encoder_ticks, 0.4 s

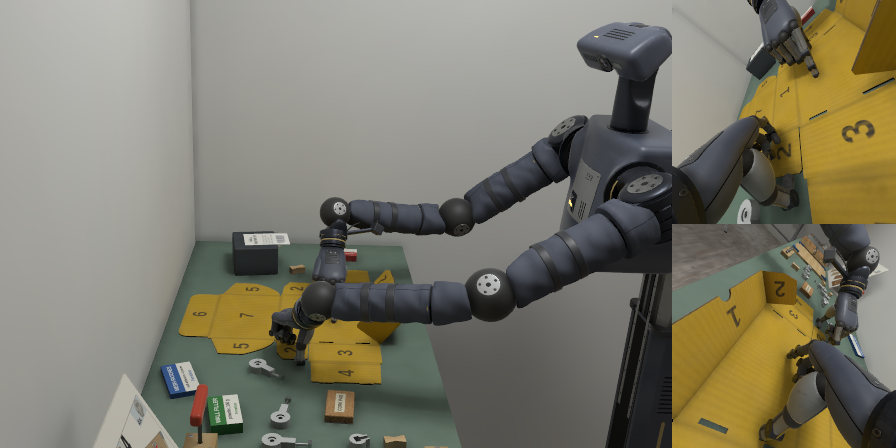R joints 46 11 -25 57 61 -85 -72, 612 -105 862, 3 1 -100, 5 100 1, 75, tips 15 -15 121, 15 105 124, 6 44 74, -10 40 66, -21 39 60. L joints 60 12 -51 35 87 -56 -74, 702 93 850, 17 -7 -98, -30 95 -12, 31, tips 15 -15 107, 16 -79 108, 6 -44 75, -10 -40 66, -21 -39 60. Torso joints 739. Base. Camera 679 1526 1678, -4 -94 -35, -100 2 4
2576,2176,1762,2701,2742,1080,1226,75,15,-15,121,15,105,124,6,44,74,-10,40,66,-21,39,60,2726,2182,1471,2447,3033,1416,1208,31,15,-15,107,16,-79,108,6,-44,75,-10,-40,66,-21,-39,60,739,0,0,2048

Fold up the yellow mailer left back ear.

2567,2171,1759,2664,2742,1091,1200,60,19,-7,124,20,91,127,6,44,74,-10,40,66,-21,38,60,2738,2164,1470,2426,3029,1415,1211,31,15,-15,108,16,-78,108,6,-44,75,-10,-40,67,-21,-39,60,738,0,0,2048
